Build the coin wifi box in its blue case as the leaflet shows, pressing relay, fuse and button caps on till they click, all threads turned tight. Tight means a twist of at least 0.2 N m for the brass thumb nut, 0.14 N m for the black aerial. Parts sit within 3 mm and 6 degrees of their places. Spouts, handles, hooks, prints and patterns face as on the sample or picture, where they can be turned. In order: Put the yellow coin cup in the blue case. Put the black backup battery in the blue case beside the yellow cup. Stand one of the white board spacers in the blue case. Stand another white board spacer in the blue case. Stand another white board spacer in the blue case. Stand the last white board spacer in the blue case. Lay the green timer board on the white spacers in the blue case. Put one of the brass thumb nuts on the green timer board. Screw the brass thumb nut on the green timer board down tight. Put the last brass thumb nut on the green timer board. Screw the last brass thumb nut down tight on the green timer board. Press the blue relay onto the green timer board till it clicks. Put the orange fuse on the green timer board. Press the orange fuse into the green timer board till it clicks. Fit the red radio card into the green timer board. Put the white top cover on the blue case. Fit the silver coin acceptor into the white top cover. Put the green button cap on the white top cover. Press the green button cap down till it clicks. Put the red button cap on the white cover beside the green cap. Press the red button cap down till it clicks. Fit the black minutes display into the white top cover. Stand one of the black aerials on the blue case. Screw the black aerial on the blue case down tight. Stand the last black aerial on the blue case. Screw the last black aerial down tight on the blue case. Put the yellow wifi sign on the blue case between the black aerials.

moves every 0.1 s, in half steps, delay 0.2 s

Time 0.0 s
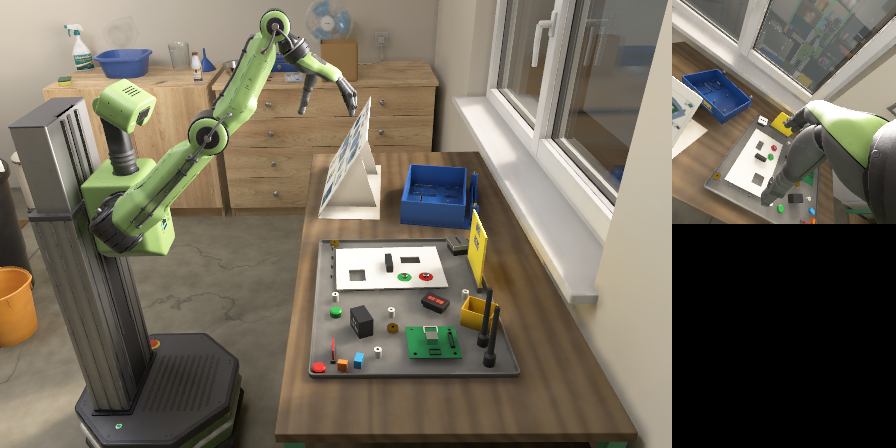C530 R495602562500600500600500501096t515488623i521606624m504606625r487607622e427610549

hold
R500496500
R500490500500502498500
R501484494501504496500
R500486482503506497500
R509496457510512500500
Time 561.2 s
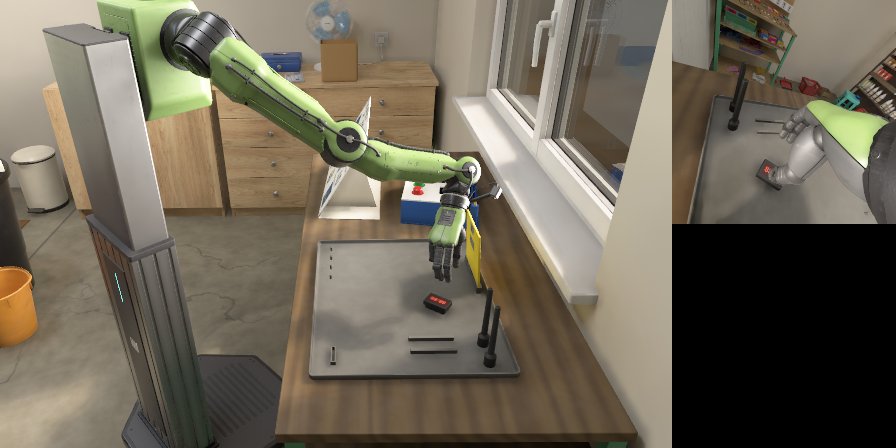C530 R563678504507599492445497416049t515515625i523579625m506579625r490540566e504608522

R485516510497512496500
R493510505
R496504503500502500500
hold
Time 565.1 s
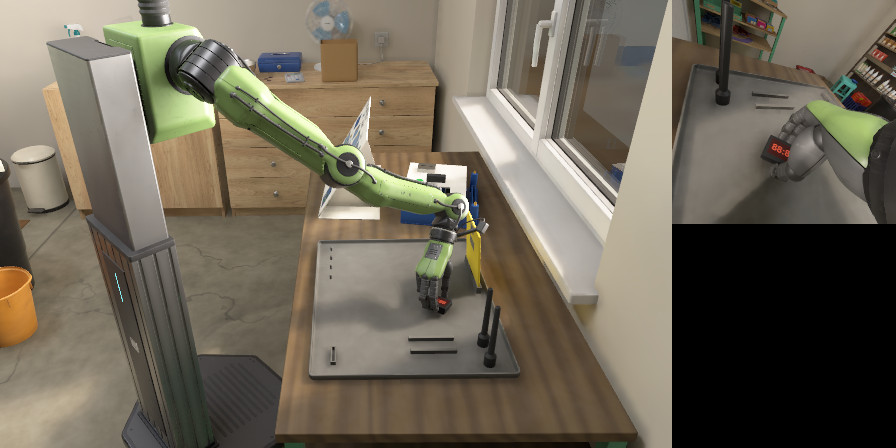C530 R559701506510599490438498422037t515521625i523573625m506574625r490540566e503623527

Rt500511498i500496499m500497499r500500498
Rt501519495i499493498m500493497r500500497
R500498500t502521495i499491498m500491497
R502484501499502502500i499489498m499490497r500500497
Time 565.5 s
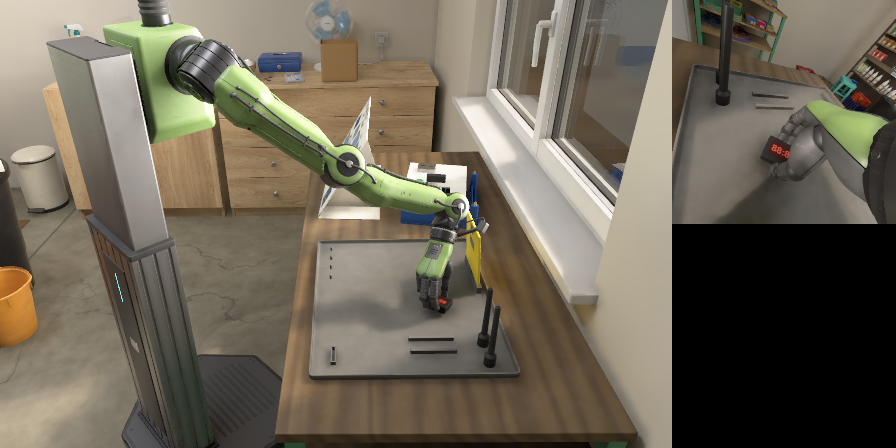C530 R559701506510599490438498422035t515522624i524571625m506572625r490540566e503623527

R503468502498502503500r500500497
R511456504501500507500
R518454505505496507500r500501497
R521458507506494506500
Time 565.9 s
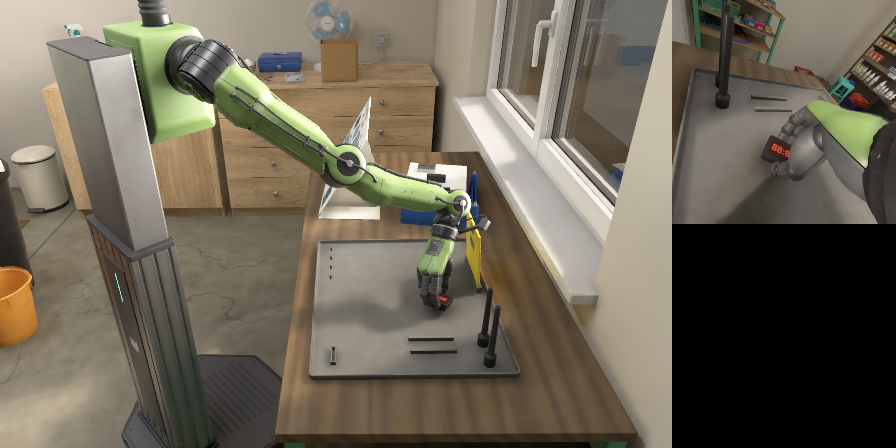C530 R560698506509599489437497422033t515523624i524571625m506571625r490540562e504623526

R518470505505492503500
R510482503r500501497
hold
hold
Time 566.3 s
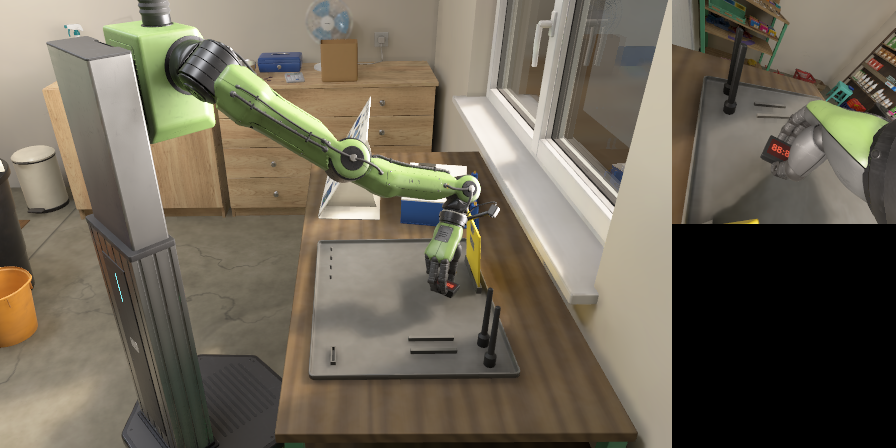C530 R563690507505600493440497420033t515523624i524571625m506571625r490541559e506619526

hold
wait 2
R499502502
hold
hold
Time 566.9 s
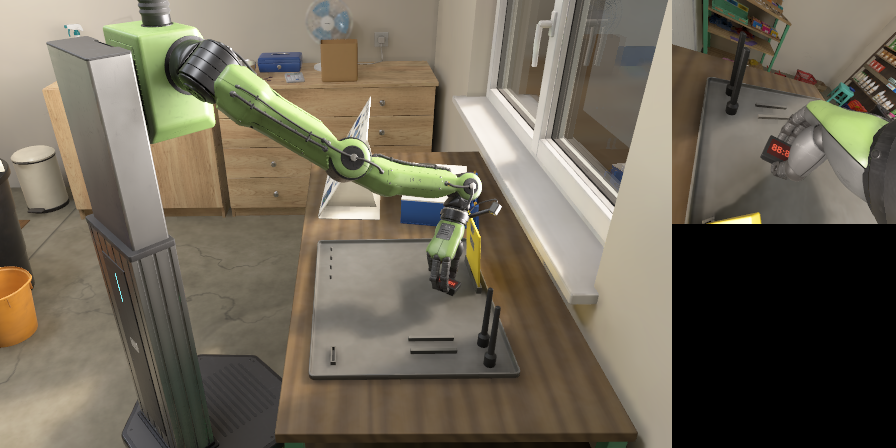C530 R564689507505600493441498419033t515523624i524571625m506571625r490542556e506619526

hold
B500500503
B500500514
B500500531
R500498504 B500500547
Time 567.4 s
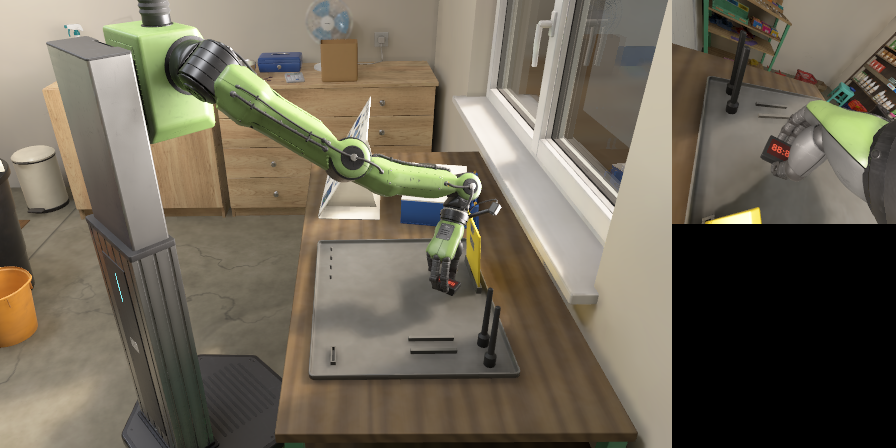C530 R564689508505600493441498419033t515523624i524571625m506571625r490542556e506619526

R499498506 B500500559
R498500506 B500500567
B500500573
B500500573
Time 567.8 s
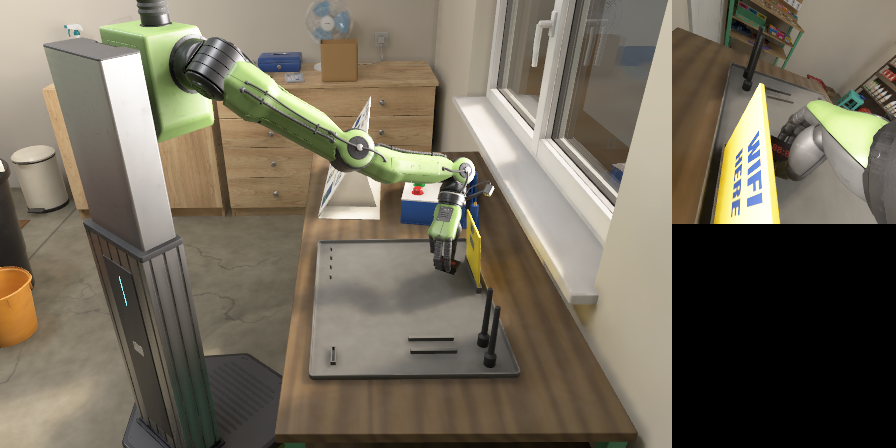C530 R568689533506600494453498412033t515523624i524571625m506571625r490542556e509619540

R500498500 B500500569
B500500561
B500500551
B500500537
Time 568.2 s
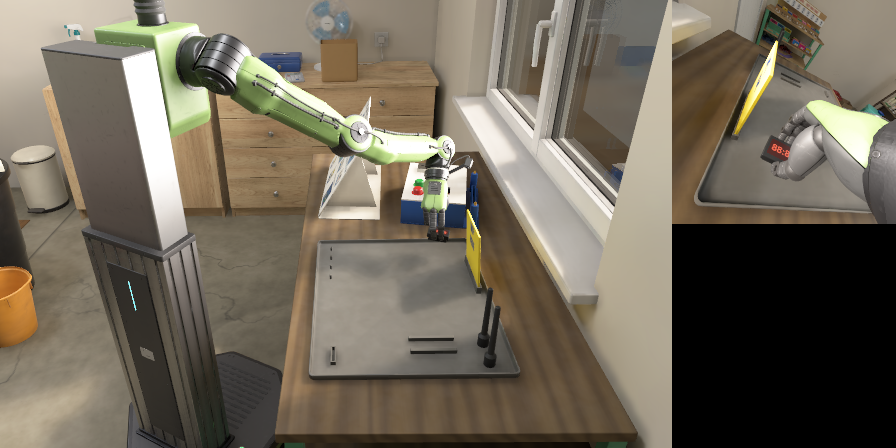C530 R568689570507600496473498404032t515523624i524571625m506571625r490542556e508619564

R500500497 B500500522
R502500496
hold
hold
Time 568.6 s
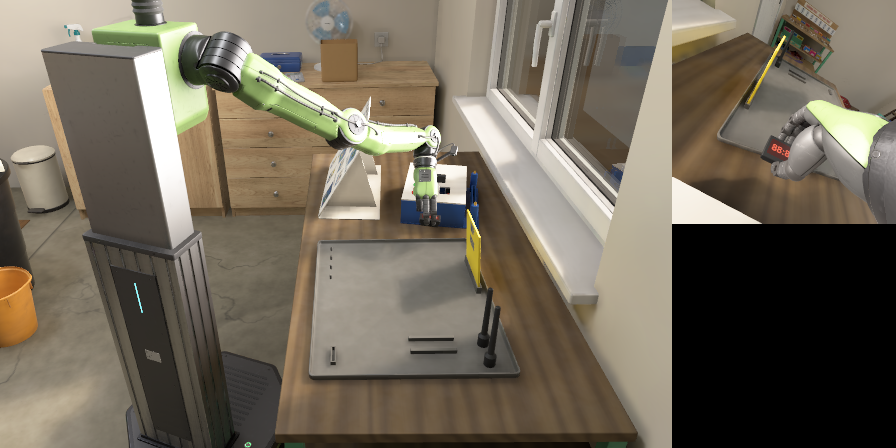C530 R565689586508600496482497402032t515523624i524571625m506571625r490542556e506620577

R500500500
hold
hold
R506488508503494500500
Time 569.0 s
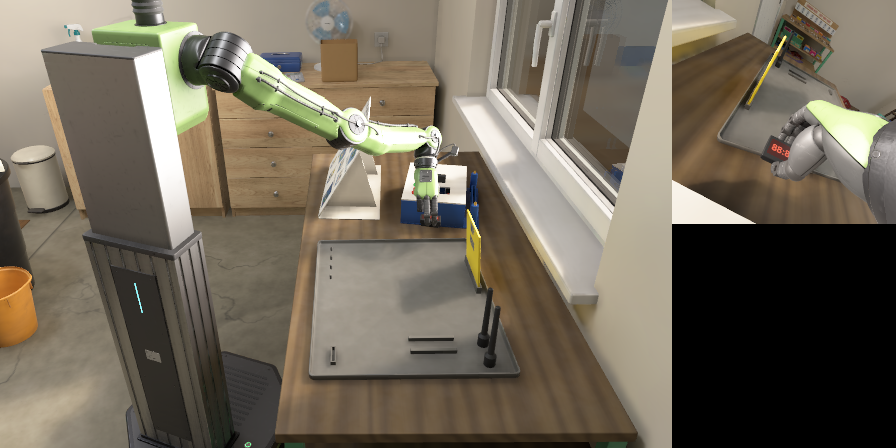C530 R566689585507600496482498402032t515523624i524571625m506571625r490542556e506619577

R514476517505486504500
R522468524508480504500
R522466528509476506500
R525464532511470505500
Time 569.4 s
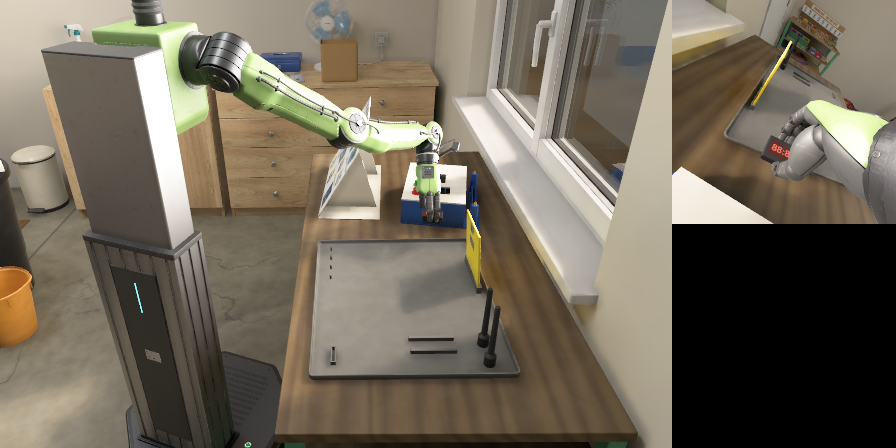C530 R568686587506600499488500401032t515523624i524571625m506571625r490542556e507619576

R526466533510466503500
R526468533508466501500
R524470534508464501500
R521472534507464500500
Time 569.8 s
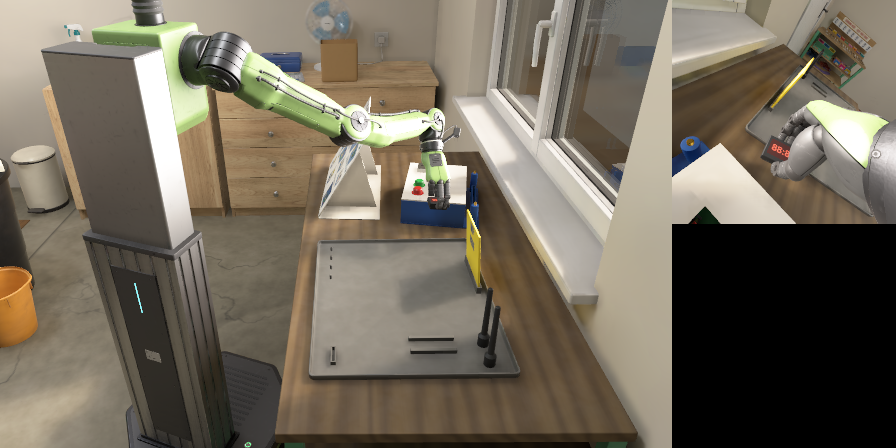C530 R573679594502600506510506401032t515523624i524571625m506571625r490542556e508617576

R520474532506464498500
R517474532506464498500
R517476532505464497500
R516478533505464497500
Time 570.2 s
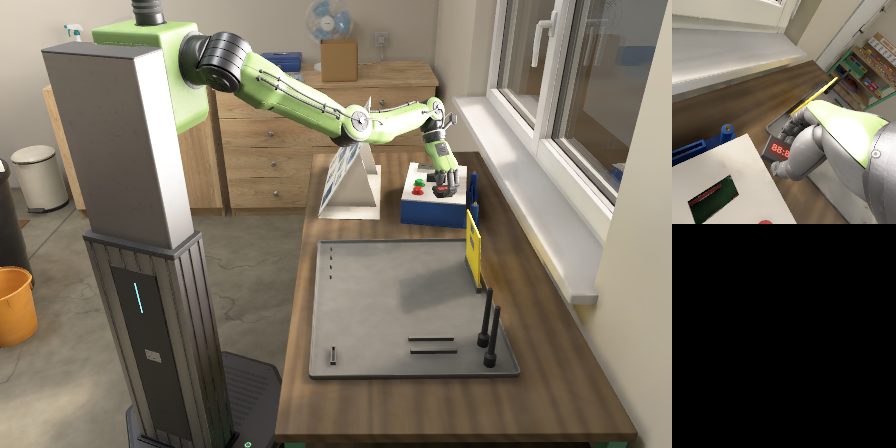C530 R577673601500599512535511407032t515523624i524571625m506571625r490542556e509617575

R515480531502464496500
R512480531501464494500
R511484529501466494500
R509486530501466494500
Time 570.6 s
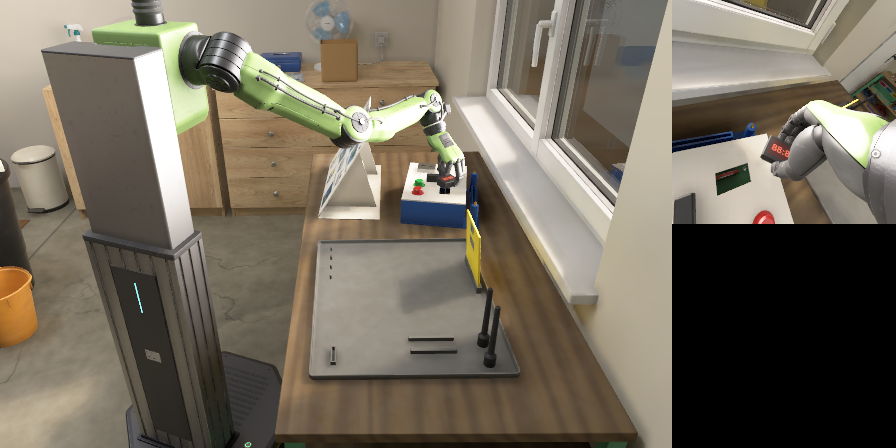C530 R580669608499599514559512420032t515523624i524571625m506571625r490542556e509617574

R509486530500464493500
R507490531500464493500
R506494530499466491500
R503500529499466491500
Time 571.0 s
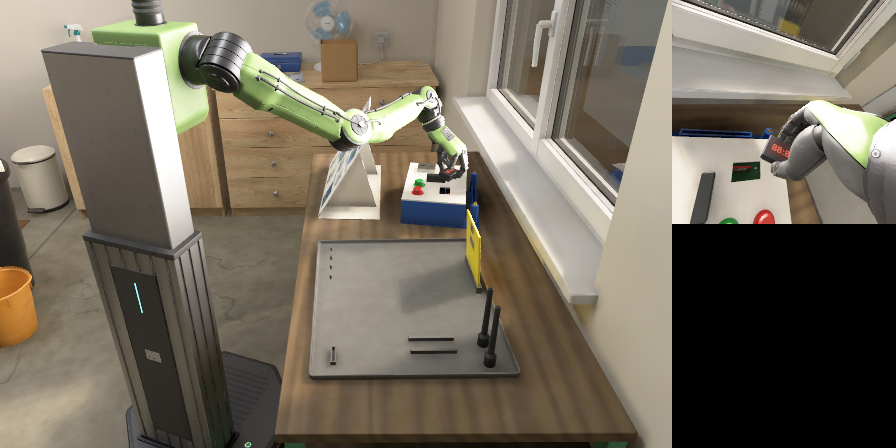C530 R582666614500599513578508438032t515523624i524571625m506571625r490542556e508619572

R503504529499464491500
R501512529497466492500
R498524526499468491500
R498540521500472493500
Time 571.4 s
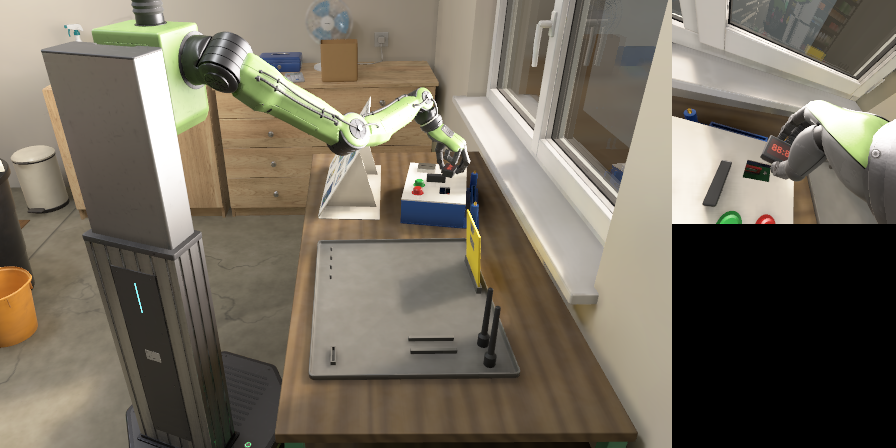C530 R584666620503599512591502459032t515523624i524571625m506571625r490542556e507621571

R495552513501476494500
R495550506500486497500
R494540499502494499500
R497522500
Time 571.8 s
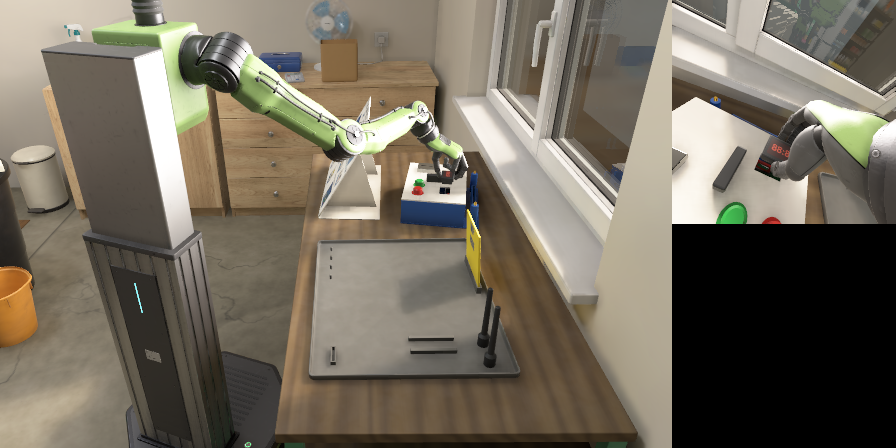C530 R583675624505599512597498477032t515523624i524571625m506571625r490542556e505625570

hold
R500500500500500500500
hold
hold
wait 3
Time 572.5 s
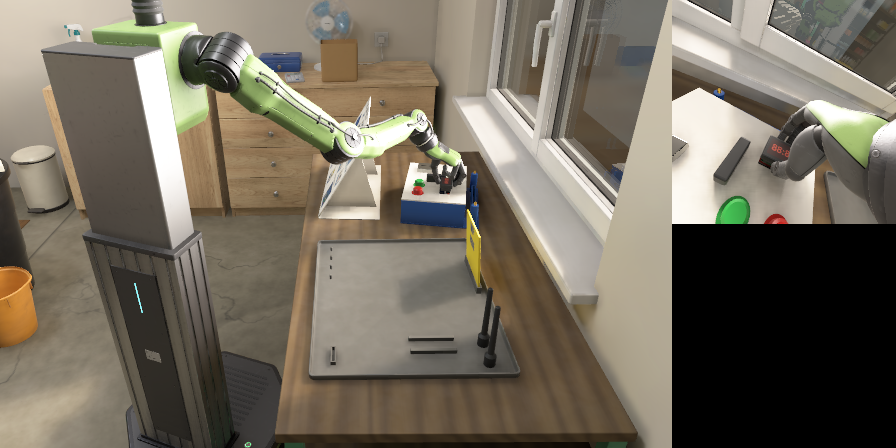C530 R583679623505599513598498479032t515523624i524571625m506571625r490542556e503626569

hold
hold
R498498501
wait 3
R501500502496500505500
R501500504492500510500
R499500506490500514500
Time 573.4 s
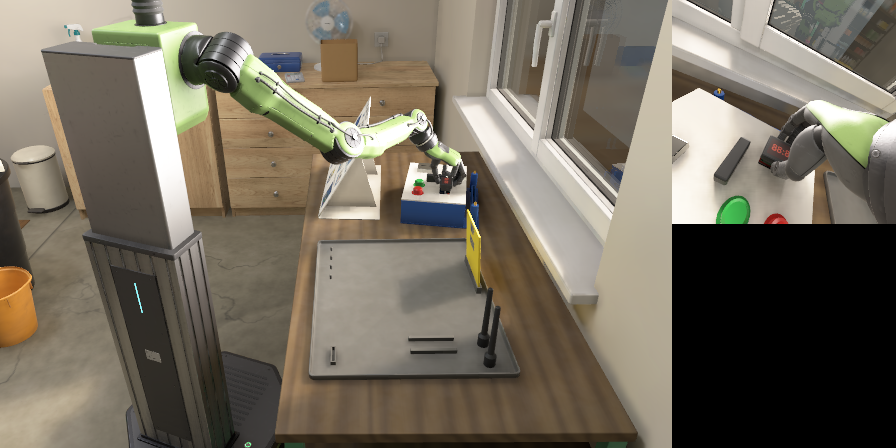C530 R582679623505599513598498479032t515523624i524571625m506571625r490542556e503626569

R496500505490500514500
R497504502
R497508500
R500508497
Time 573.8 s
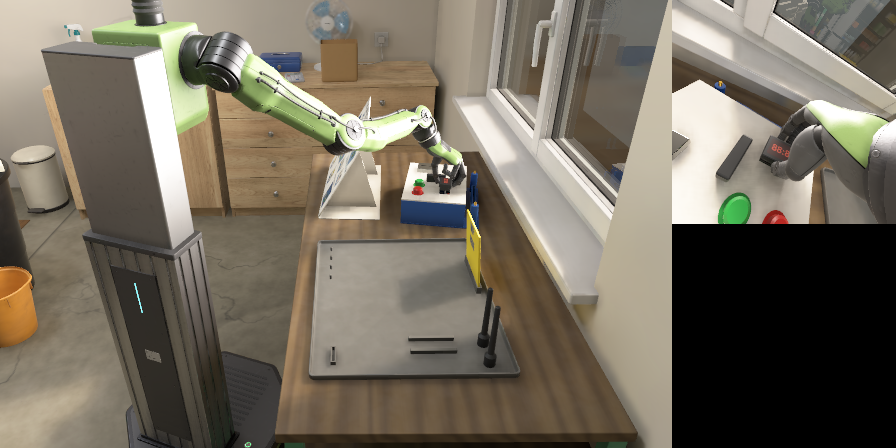C530 R582679624496600507598505478032t515523624i524571625m506571625r490542556e505622576

R502502499500500500500
R503498500
R503498500
R503498500t501520495i498489497m501491498r500501499
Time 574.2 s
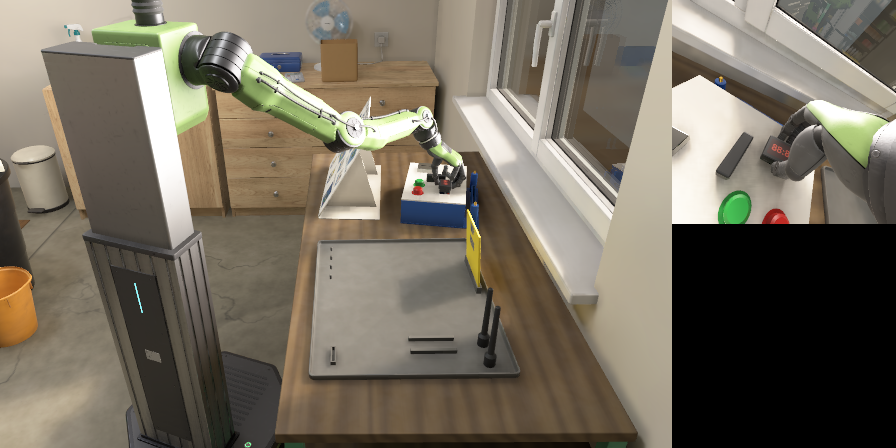C530 R582680624495600506597506479032t515523624i524571625m506571625r490542556e505622577

R501500502
R501500504500500500500
R501500504502500499500
R498502501505500494500
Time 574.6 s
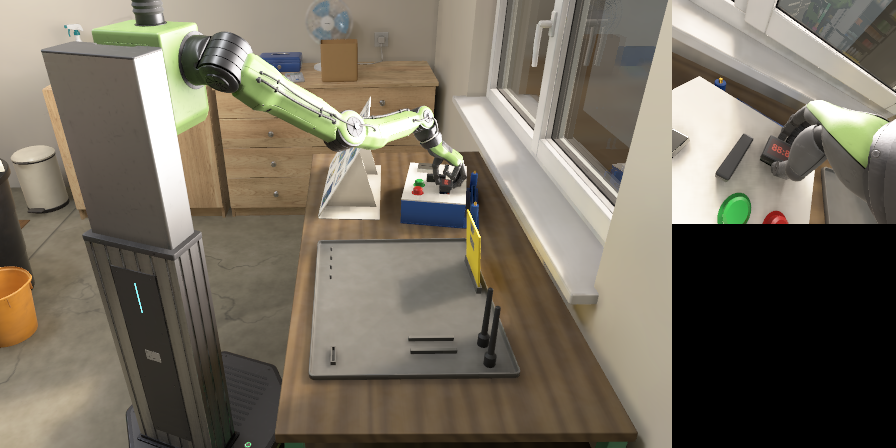C530 R583680624495600506598506479032t515523624i523571625m507571625r490543555e505621577

R495504496506500488500
R494506495510500486500
R495504496512500486500
R496504498509500491500
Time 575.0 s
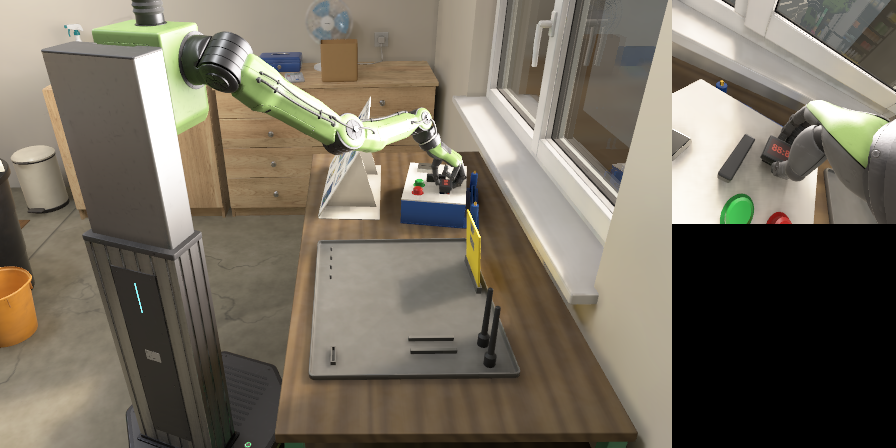C530 R582681624499600509598503479032t515523624i523571625m507571625r490543555e504623574

R497504500
R497506500
R500506500
R500504500
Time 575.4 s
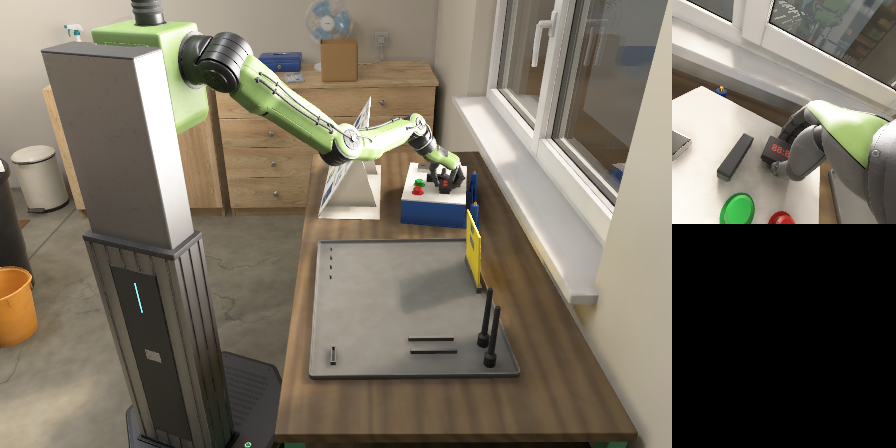C530 R582681624506599515598498479032t515523624i523571625m507571625r490543555e502627569

Rt503520495
hold
hold
hold
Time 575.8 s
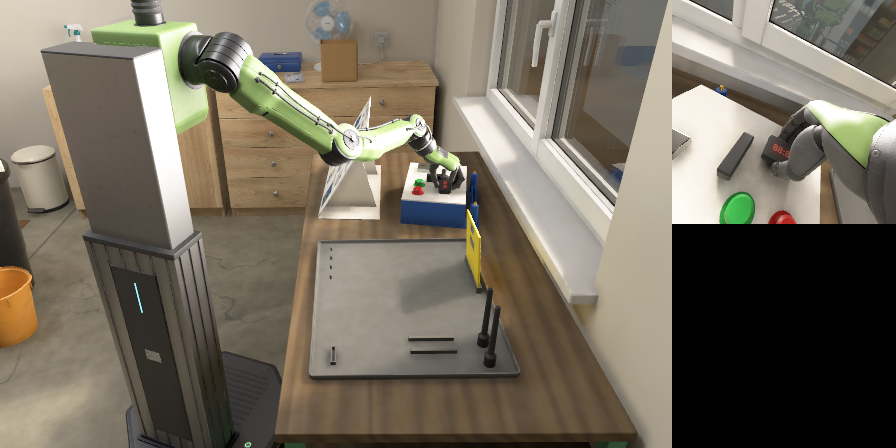C530 R582682624505599515598498479032t515523624i523571625m507571626r490543555e502627569

hold
hold
R499506498502500499500
R499508498
R499510498m499490497
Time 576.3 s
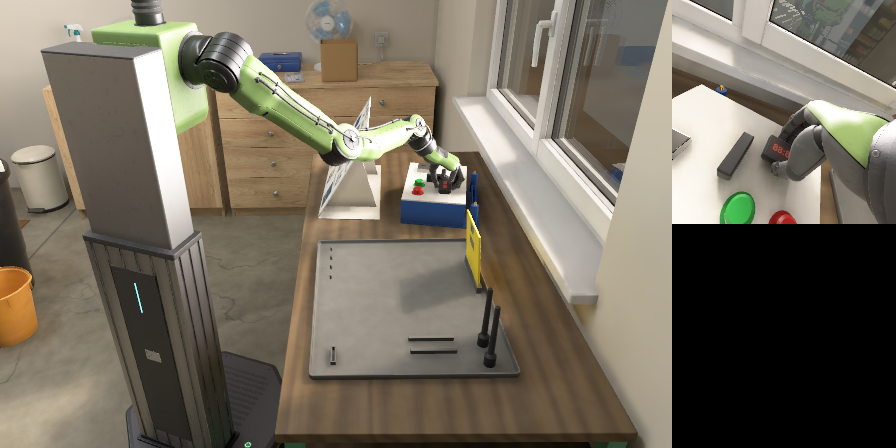C530 R582682624505599515598498479032t515523624i523571625m507571626r490543555e502627569

hold
R500510500500500500500
hold
R499510498
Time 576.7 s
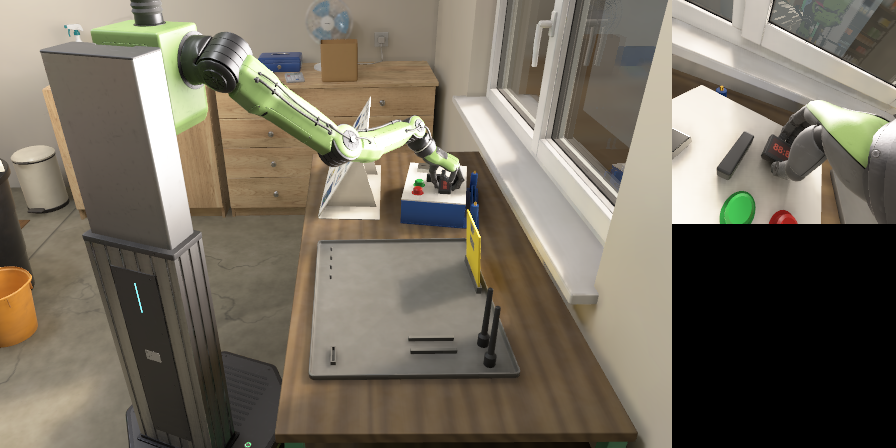C530 R582682624506598516598497479032t515523624i523571625m507571626r490543555e502627568

hold
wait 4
R499504498t503515497i500492499m499492497
R500500500t503512497i500493499m499493497
R502500499t503510498i500494499m500494498
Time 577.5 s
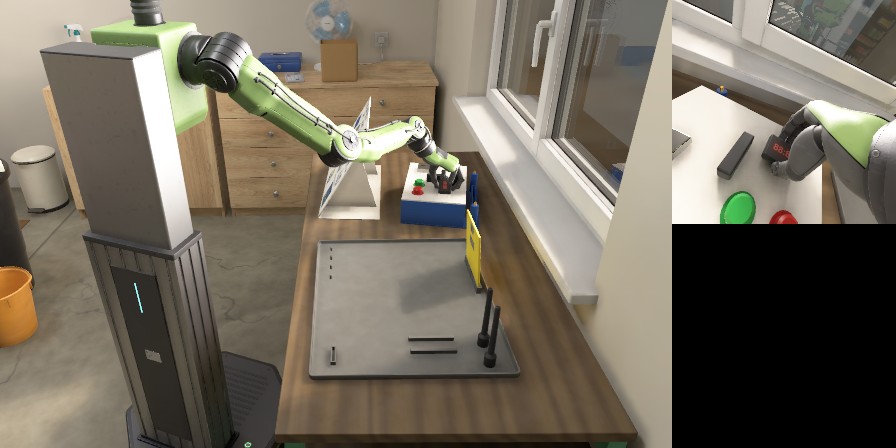C530 R582682624507598517598497479032t515523624i523571625m507571626r490543555e502628568

R502500499500498500500t502509498i500495499m500495498
R500502500t501508499m500496499
R500504500i500496500r500500501
R499506498t500507499m500497499
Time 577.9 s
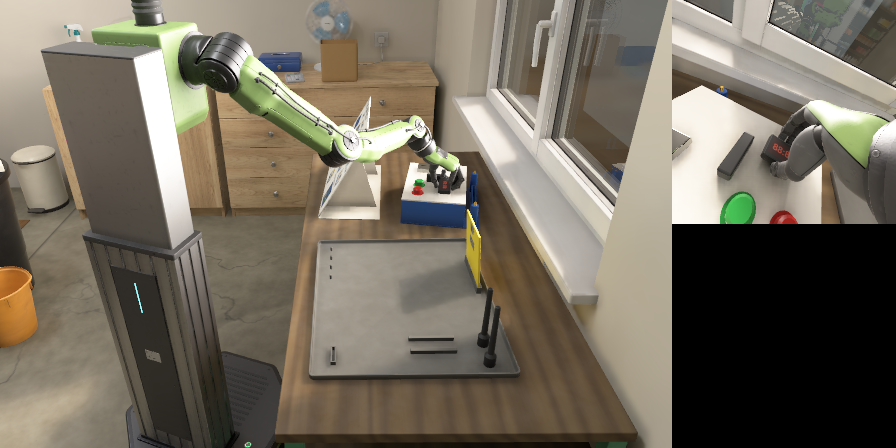C530 R582682624507598516598497479033t516522624i523571625m506571625r490543555e502628568

R496506498
R498508497i499496499r500499501
R500508497t500506499
R500510497r500499501
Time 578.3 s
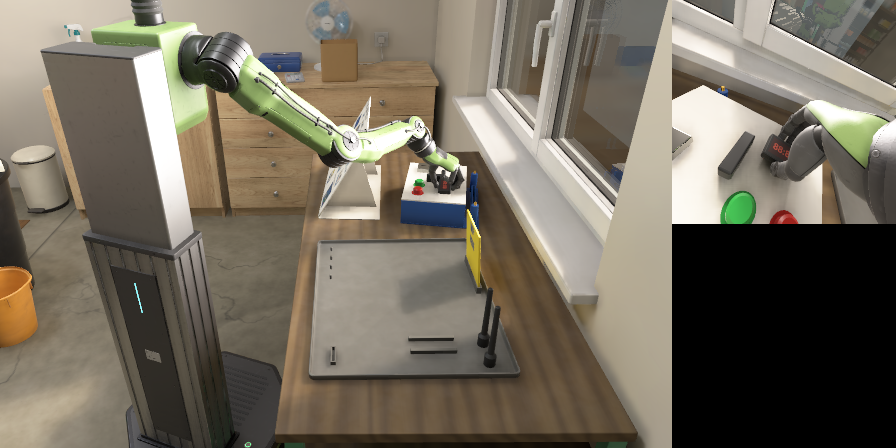C530 R582683624507598517598497480034t516523624i524572626m507572625r489543556e502628568

Rr500500501
Rt500506499
R499508498r500500501
hold
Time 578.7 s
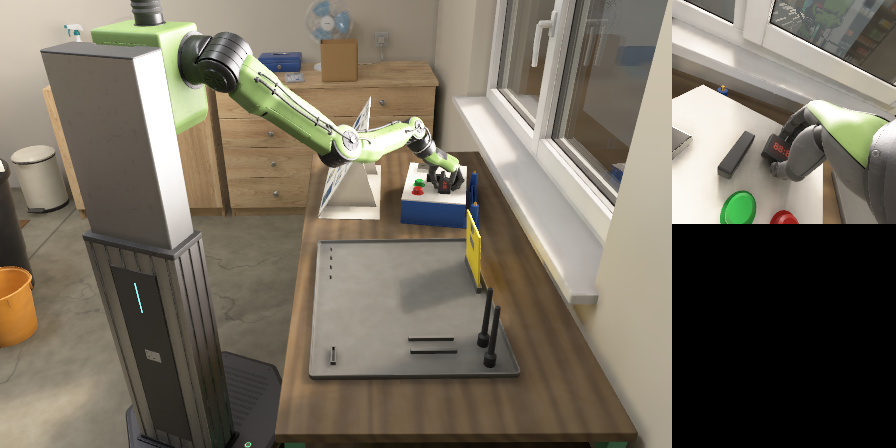C530 R582683624507598517598497480034t516522624i523571625m507571625r490542557e502628568

hold
Rt500503500i500498500m500499500
Rt500499500i500499500m500499500
Rt500498500i500502500m500502500
Rt500497500i500503500m500503500
Rt500496500i500504500m500505500
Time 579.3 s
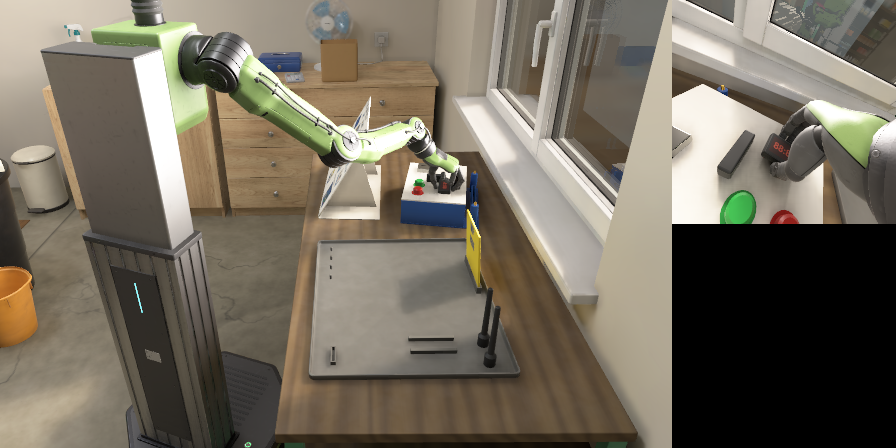C530 R582683624507598517598497480036t516521624i523572625m507572625r490542558e502628568

Rt499493500i500506500m500507500r500499502
Rt499492500m500507500r500499504
Rt499492500m500506500r500499505
Rt499492501r500499505
Rm499502501
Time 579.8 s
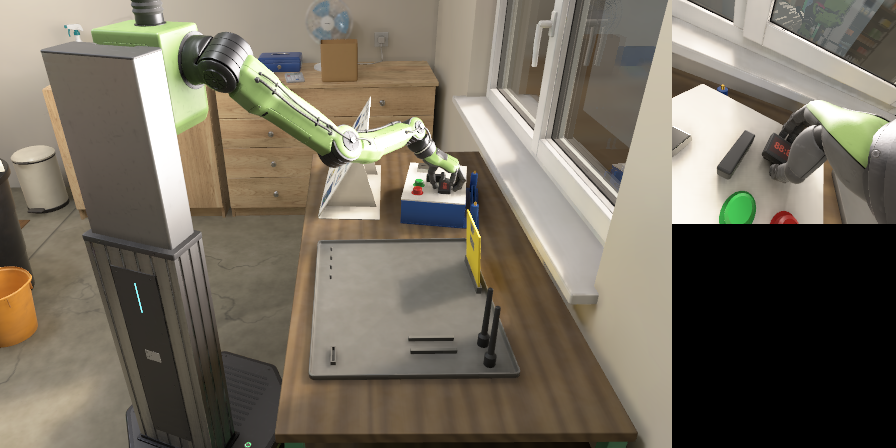C530 R582683624506598517598497480045t516518624i523578625m507578625r490541560e502628568

Rt498494501m500500501r500500502
Rm500498500
Rt499495500
Rt499498500m500499500
Rt500505499i500497500m500498500r500500499
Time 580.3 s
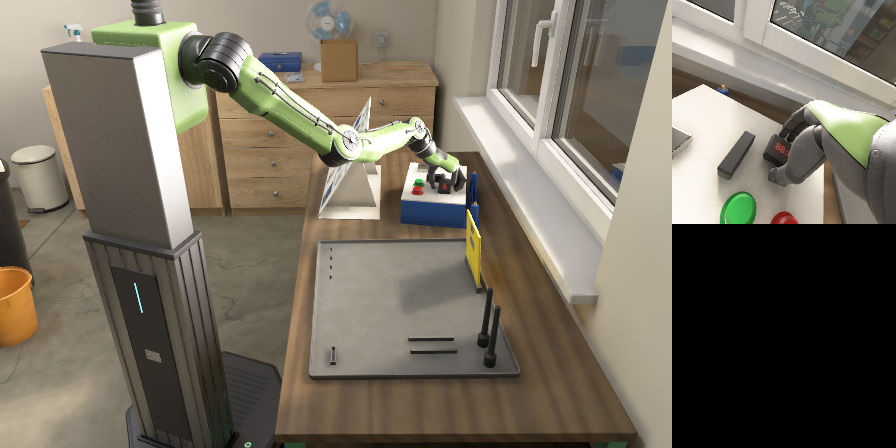C530 R582683624506598517598497480051t515513625i523579625m506581625r490540565e502628568

Rt501508499i500496500m500497500r500500497
R502498499t501512499i500495500m500495499
R504490499t501511499i500495499m500494499r500500497
Rt500509499i500494499m500494499r500500497
Rt500508498i500494499m500495499
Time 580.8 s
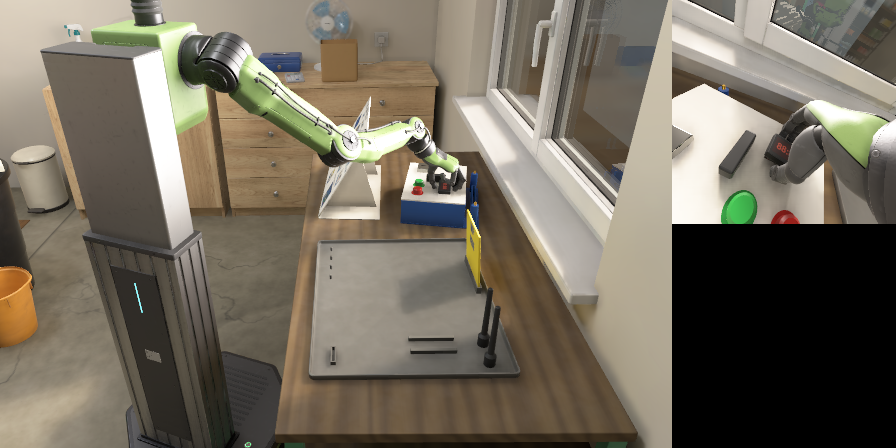C530 R582683624506598516598497480041t515520624i523575625m507578625r490541563e502628568

R500496500t500508499m500496500r500501497
Rt501507499
Rt501505500i500496500m500498500r500501497
Rt501505499
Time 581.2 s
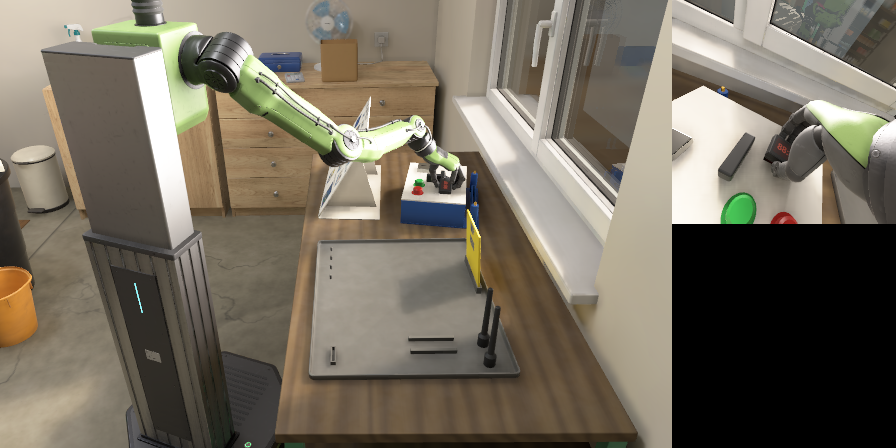C530 R582682624506598516598497480034t515523624i524573625m507573624r490541560e502627568

R499498498500500500500r500501498
R499498496t500508499i499495500m500497500
hold
R499500496500500500500
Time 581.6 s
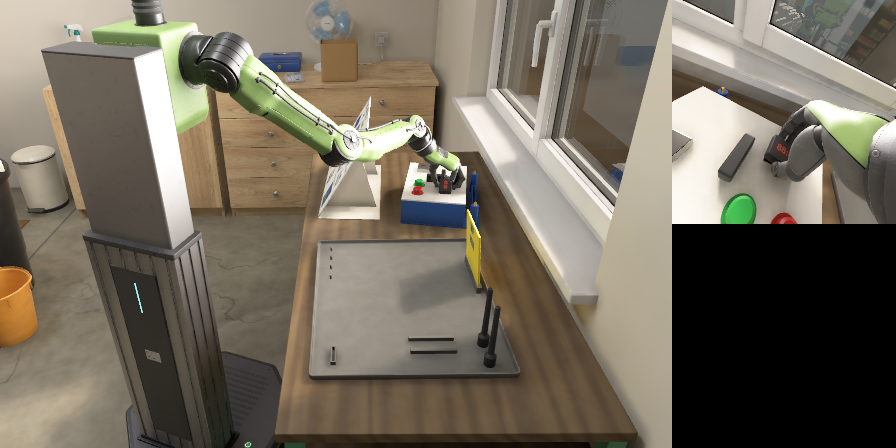C530 R582682624507598516598497480035t515523624i524572625m507573625r490542557e502627568

R498502497
R499504498
R500506500
R500506500
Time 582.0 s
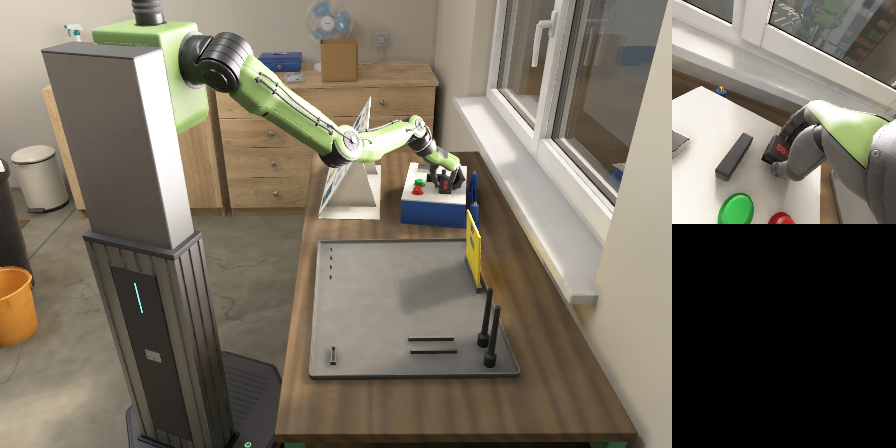C530 R582682624507598516598496479034t515523624i523572626m507572625r490543556e502628567

R500506500
hold
R500504500t501509498i500495499m499497499
Rt501508498
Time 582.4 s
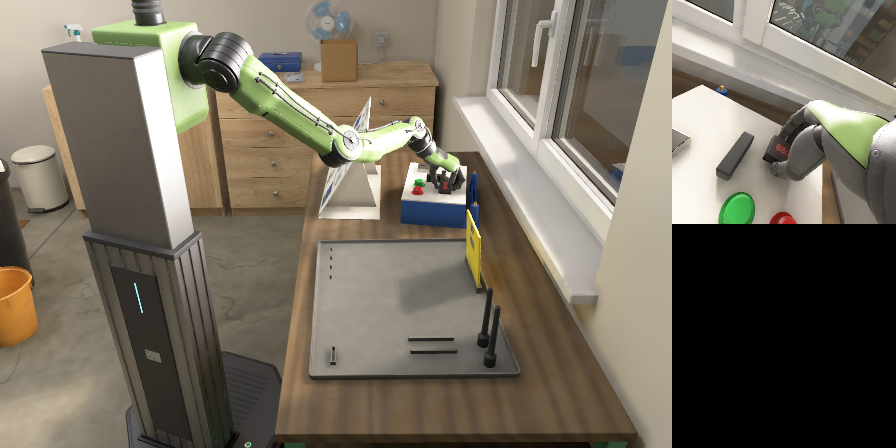C530 R582683624507598516598497480034t515523624i523572626m507572625r490543556e502628568

hold
hold
hold
hold
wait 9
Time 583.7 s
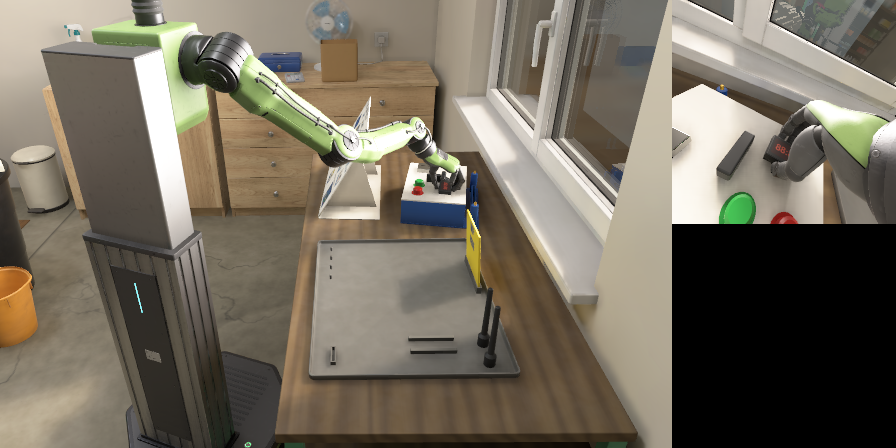C530 R582683624506598516598497480034t516523624i524572626m506572625r490543556e502628568

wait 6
Rt501505499i499497499m500499499
Rt500501500i500499500m500499500
Rt500499500i500501500m500501500
Rt500498500i500502500m500502500
Rt500496500i500504500m500504500
Rt500494500i500507500m500506500r500500501
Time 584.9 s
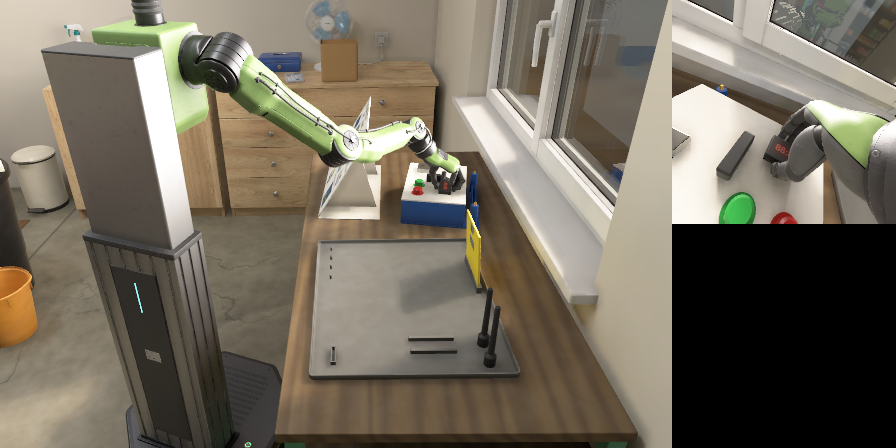C530 R582683624506598516598497480036t516521624i524573626m506573625r490543556e502628568

R500500500500500500500t500492500r500499505
Rt499492500
Rt499494500r500499505
Rt499496500i500500499r500499505
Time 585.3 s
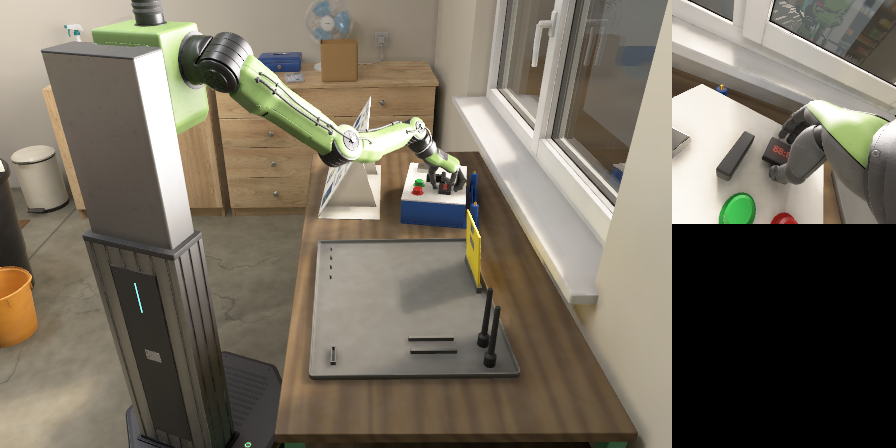C530 R582683624506598516598497480048t516516624i524579626m506579625r490542559e502628568

hold
Rr500499503
hold
hold
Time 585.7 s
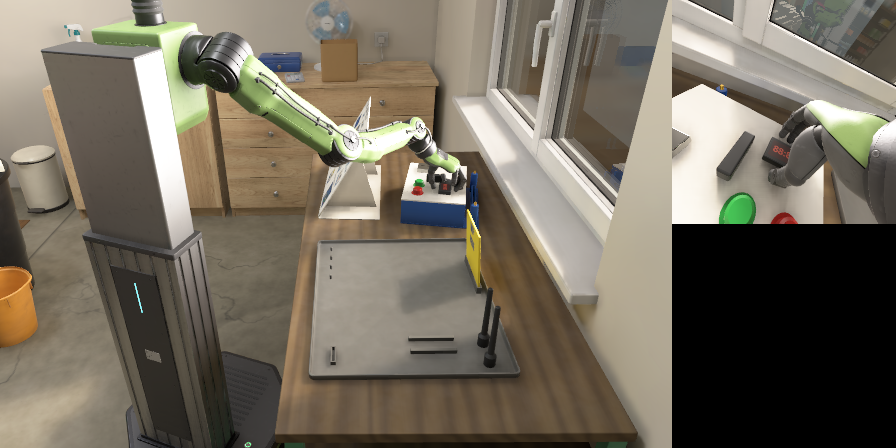C530 R582683624506598516598497480052t515512624i524580625m506579625r490540565e502628568

Rt499500501
hold
hold
Rt500501500
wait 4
Rt501501500
hold
Rt501502500
hold
hold
hold
R502480499499502498500
R502456499498504497500t501505500i500496501m500497501
R508430497498506497500t500505500m500496501
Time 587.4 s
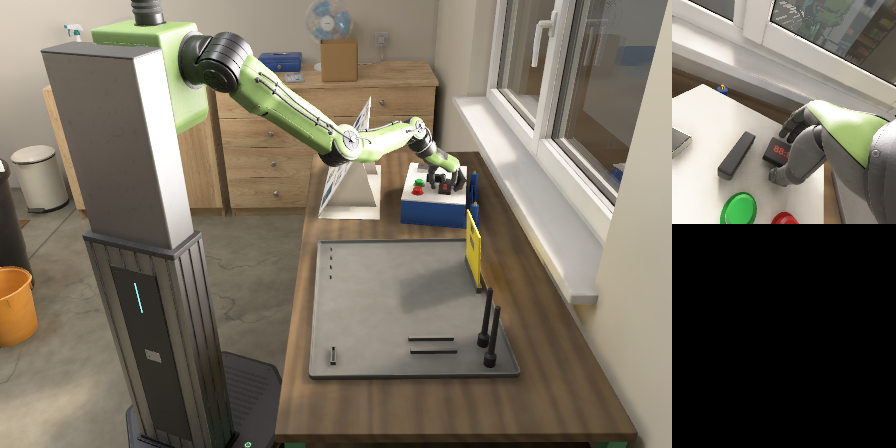C530 R582683624506598516598497480051t515514625i524580625m506579625r490540566e502628569

R511420492496508498500t500505500i500495500m500495500
R515418470495518496500t500502499i500498499m500499499
R517424444495528496500t500507499i500496499m500497499r500500499
R512446423495534496500t500501500i500499500m500499500r501500500
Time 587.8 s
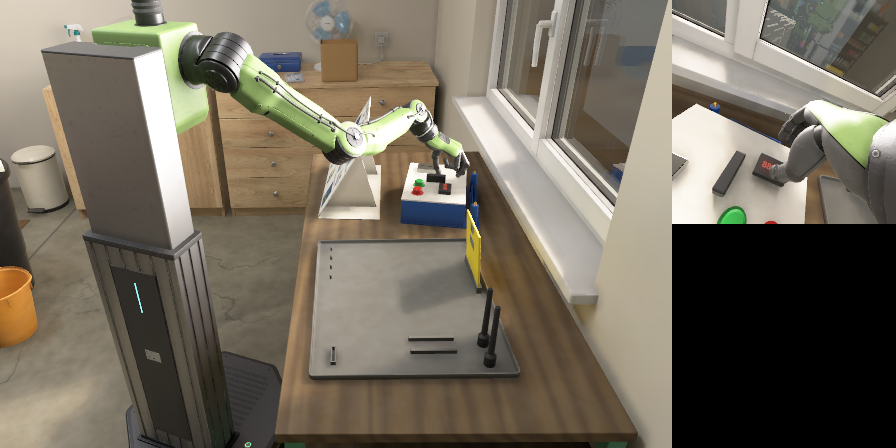C530 R584669623509599513596495474041t515519625i524575625m506575625r490540566e505625567

R508464414495536493500t500505500i500497500m500497500r500500499
R506480411494536492500t500498500i500501500m500501500r500500501
R505488409495536489500i500500501m500500501
R503494410496536488500i500501500
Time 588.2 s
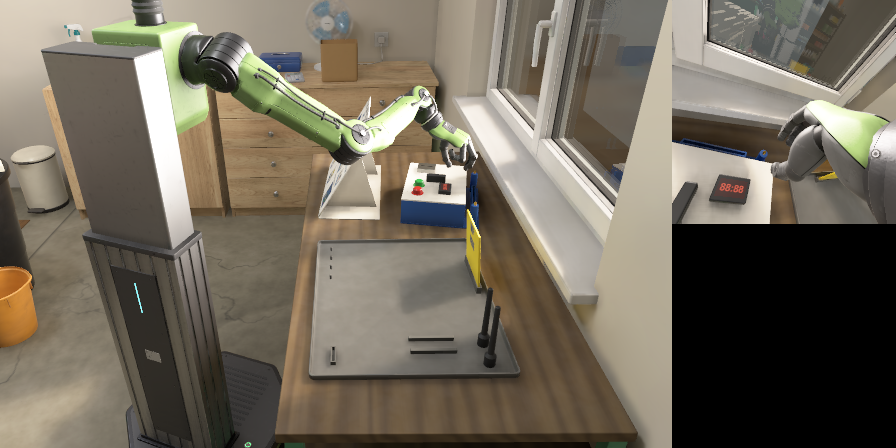C530 R587658606516598507587489452034t515523624i524572625m506573625r490540565e509622559

R501496411497536485500m500499500
R501496414496534483500
R499498418496532483500
R498498428497528482500
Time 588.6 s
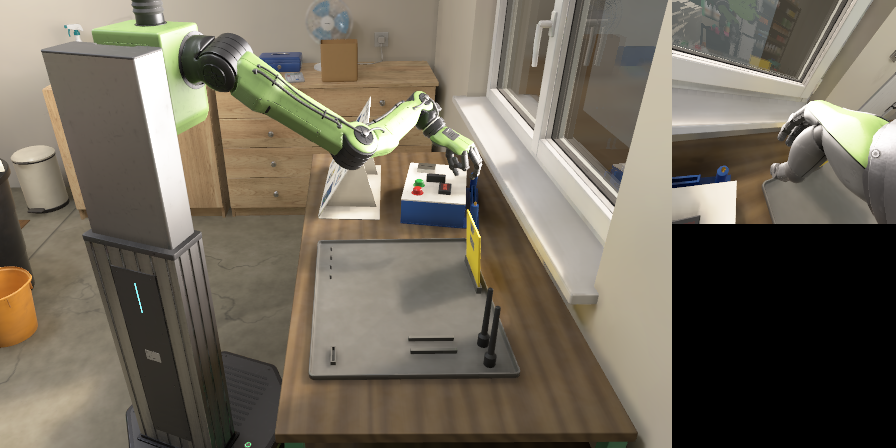C530 R588657588526596500570480431037t515521624i524573625m506573625r490540566e511620548

R498498438497522485500
R498498452498518487500
R498498462498514490500
R498498480
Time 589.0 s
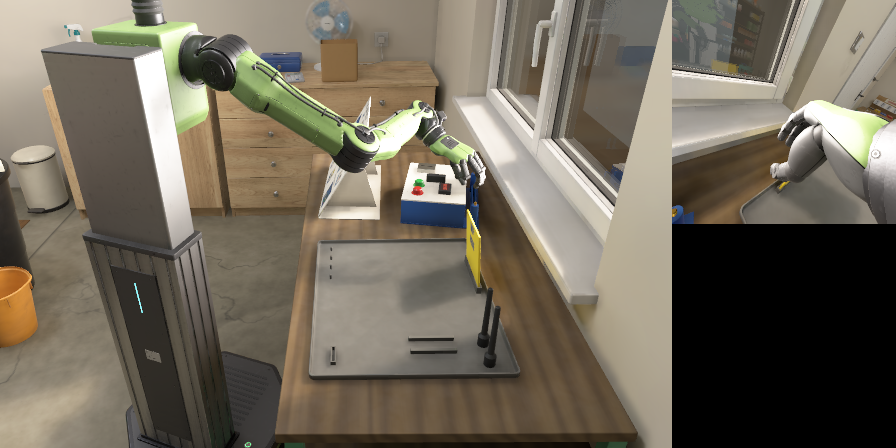C530 R588656573537593492554472420037t515521624i524573625m506572625r490540566e511617539

R498498494499502498500
hold
R500500500
B500500499
B500500490
